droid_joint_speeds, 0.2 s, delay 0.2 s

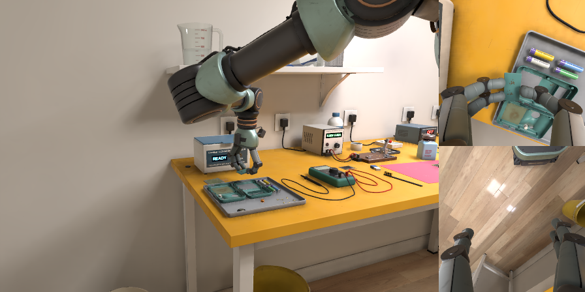R joints 25 0 83 0 -108 -90, 544 -237 -6, 0 0 -100, 0 100 0, 126, tips 0 -75 146, 12 74 147, -12 74 147. L joints -4 65 94 60 -83 66, 429 554 44, 8 7 -99, -46 -88 -10, 20, tips 0 20 129, 12 -17 131, -12 -17 131. Torso joints 711. Camera -399 257 327, 88 41 -22, 42 -91 -1

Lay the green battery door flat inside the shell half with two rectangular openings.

[0.00, 0.00, 0.00, 0.00, 0.00, 0.00, 0.00, 0.000, 0.000, 0.000, 0.000, 0.000, 0.000, 0.000, 0.000, 0.000, -0.21, 0.11, 0.12, 0.22, 0.04, -0.35, 0.96, 0.000, 0.000, 0.000, 0.000, 0.000, 0.000, 0.000, 0.000, 0.000, 0.000]
